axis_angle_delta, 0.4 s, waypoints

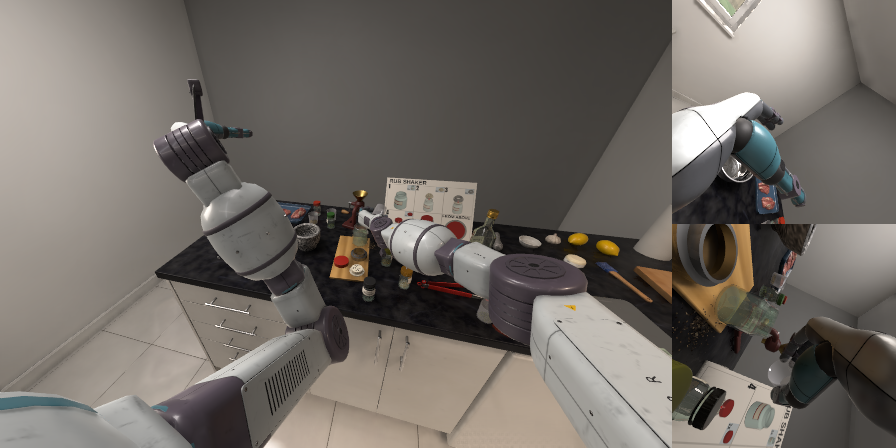R 1032 184 1071, 96 -20 -19, 20 98 1, 48, tips 22 23 154, 30 92 155, 6 91 154. L 608 542 1457, 98 15 -11, 15 -99 5, 119, tips 21 14 152, 30 -130 154, 6 -130 154. Base. Camera 135 33 1555, 80 31 -51, 37 -93 0

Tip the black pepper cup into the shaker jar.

right position: 0.0 -0.1 0.0; rotation: 0.77 0.32 -0.55 1.0; gripper: 4.5; thumb: 0.0 0.3 0.0; index: 0.0 -0.2 0.0; middle: 0.0 -0.1 0.0
left position: 0.0 0.0 0.0
